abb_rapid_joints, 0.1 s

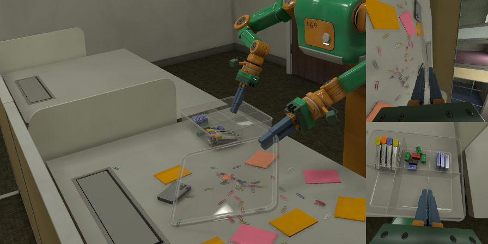R joints 44 61 -81 135 -157 78 82, 346 -182 44, 50 -3 -86, -6 -100 0, 2. L joints 93 62 -129 105 163 38 -147, 527 253 142, 92 -6 -39, 40 4 92, 9. Torso joints 755. Camera 1131 1105 668, -38 -84 -40, -89 45 -10
T_ROB_R: MoveAbsJ [44.5,61.3,-80.5,135.3,-157.2,78.2,82.3], vmax, fine, tool0;
T_ROB_R: g_MoveTo 1.8;
T_ROB_L: MoveAbsJ [92.6,62.0,-129.2,105.1,162.7,38.2,-147.3], vmax, fine, tool0;
T_ROB_L: g_MoveTo 8.7;
Set_torso [754.6];

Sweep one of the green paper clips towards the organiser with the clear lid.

T_ROB_R: MoveAbsJ [44.5,61.1,-80.5,134.7,-156.9,77.7,82.1], vmax, fine, tool0;
T_ROB_R: g_MoveTo 3.9;
T_ROB_L: MoveAbsJ [93.8,63.5,-129.9,106.2,163.6,36.6,-148.3], vmax, fine, tool0;
T_ROB_L: g_MoveTo 6.0;
